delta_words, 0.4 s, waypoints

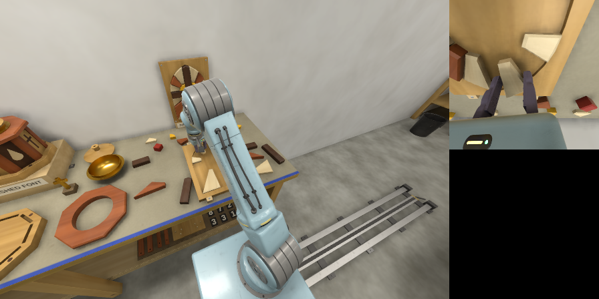R -138 567 569, 0 100 1, -81 0 -59, 37. Base. Head -22 45. Camera 1456, 0 71 71, 100 0 0

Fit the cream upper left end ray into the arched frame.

R down 15 tipaway 0 close 3 B500500500
